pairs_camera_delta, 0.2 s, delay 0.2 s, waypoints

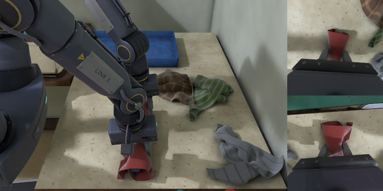R -15 148 774, 10 69 72, -99 10 5, 42. L -3 52 897, 11 80 59, 99 -12 -2, 39. Base. Camera 611, 0 -81 -59

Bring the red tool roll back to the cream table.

R: position x=+16 y=+4 z=+1 rotation rx=+0.0 ry=+0.8 rz=-1.6 grip=-5 | L: position x=+7 y=+5 z=+7 rotation rx=+0.2 ry=-0.5 rz=-0.4 grip=-6 | base forward=+0 left=+0 turn_left=+0.0
